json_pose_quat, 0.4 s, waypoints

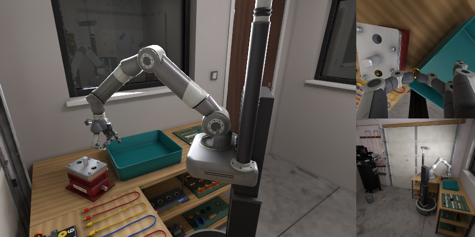R 674 -22 195, 0 0 -100, -13 -99 0, 2, tips 0 -15 158, 30 103 173, 0 10 160, -30 99 175. Base. Camera 9 858 753, 24 -90 -35, -97 -25 0
{"arm": {"position": [0.674, -0.022, 0.195], "rotation": [0.000, -0.998, 0.063, 0.002], "gripper": 0.002, "thumb": [0.000, -0.015, 0.158], "index": [0.030, 0.103, 0.173], "middle": [0.000, 0.010, 0.160], "ring": [-0.030, 0.099, 0.175]}, "base": [0.000, 0.000, 0.000]}

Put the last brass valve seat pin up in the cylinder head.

{"arm": {"position": [0.765, 0.078, 0.200], "rotation": [0.000, -1.000, -0.014, 0.001], "gripper": 0.000, "thumb": [0.000, -0.011, 0.155], "index": [0.030, 0.108, 0.170], "middle": [0.000, 0.004, 0.156]}}
